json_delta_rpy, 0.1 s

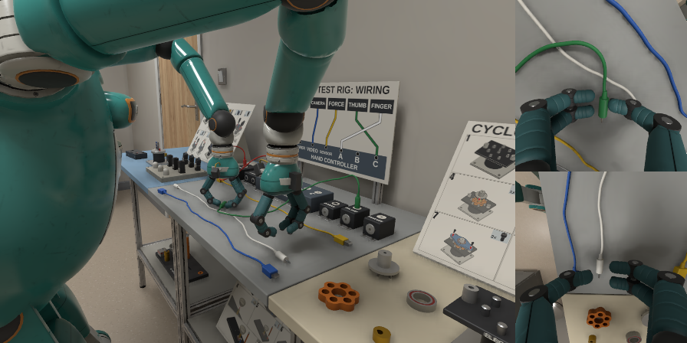R 387 -271 850, -1 0 -100, 100 8 -1, 20, tips 0 -19 129, 12 18 131, -12 18 131. L 423 35 803, -1 -1 -100, -69 72 0, 16, tips 0 17 129, 12 -16 131, -12 -16 130. Base. Camera 26 -729 1126, 54 80 -25, 83 -56 1

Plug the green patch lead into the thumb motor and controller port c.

{"left": {"position": {"x": 0.0, "y": 0.3, "z": -2.3}, "grip": 0.14}}
